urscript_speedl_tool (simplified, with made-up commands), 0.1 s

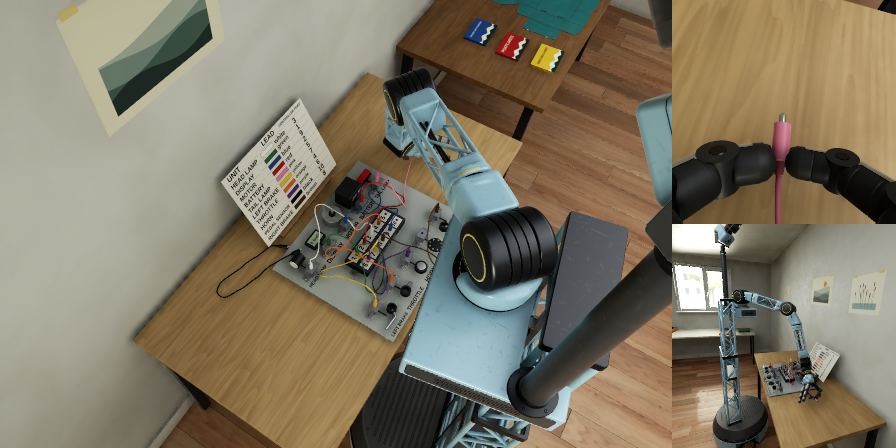R 316 1600 1347, 37 71 60, 90 -12 -42, 5, tips 0 -18 158, 30 117 163, 0 11 161, -30 115 165. Base. Camera 1657, 0 85 53, 100 0 0

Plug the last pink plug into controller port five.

speedl(in_tool([0.040, 0.014, -0.041, 0.00, 0.00, 0.00]), a=5)
rq_move(255)
set_thumb([0.000, 0.000, 0.000])
set_index([0.000, -0.013, 0.009])
set_middle([0.000, 0.000, 0.000])
set_ring([0.000, -0.012, 0.007])
set_base([0.000, 0.000, 0.00])
